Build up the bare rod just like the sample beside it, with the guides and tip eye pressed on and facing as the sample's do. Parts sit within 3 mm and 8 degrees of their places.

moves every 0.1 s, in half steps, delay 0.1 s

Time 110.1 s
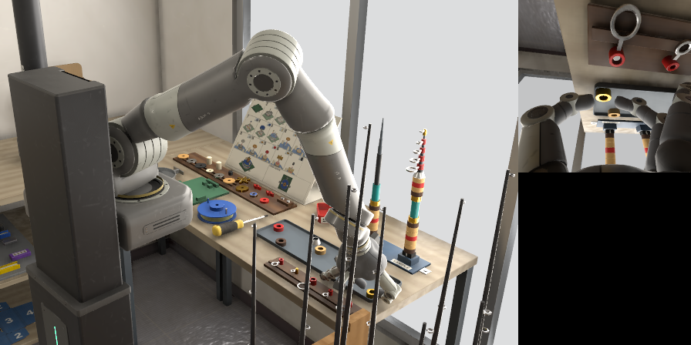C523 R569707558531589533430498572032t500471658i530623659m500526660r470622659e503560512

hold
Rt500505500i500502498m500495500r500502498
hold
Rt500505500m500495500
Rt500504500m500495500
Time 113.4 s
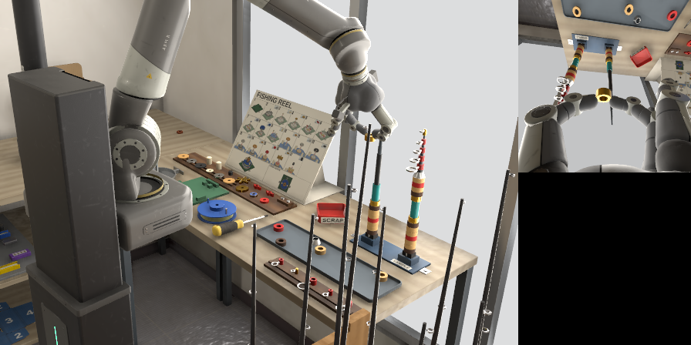C523 R568623604532589532430498572018t500477658i530602674m500518660r470595676e461519557

R528452564
R540472561
R543488552
R539498538
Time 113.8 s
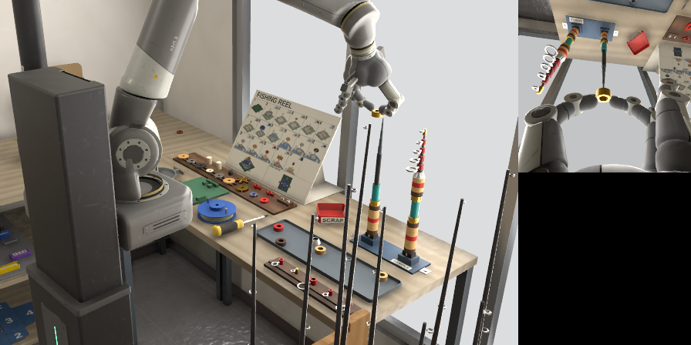C523 R575611619531589532430498572018t500477658i530602674m500518660r470595676e464521561

R526502522
R510500509
hold
hold
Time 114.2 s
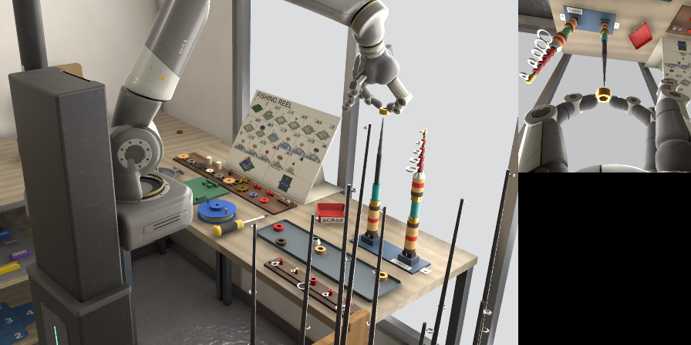C523 R580611624531589532430498572018t500477658i530602674m500518660r470595676e470524564

hold
R499520498
R497540497e502502510
R497552497e505504517
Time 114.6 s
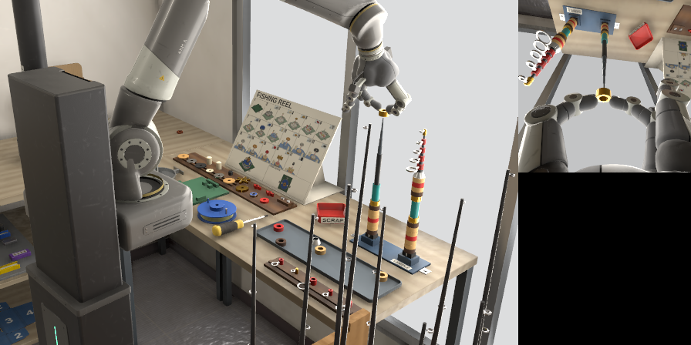C523 R580614623531589533430498572018t500477658i530602674m500518660r470595676e470524564

R498556501e508506519
R500564500e515510520
R500572500e518514523
R500576500
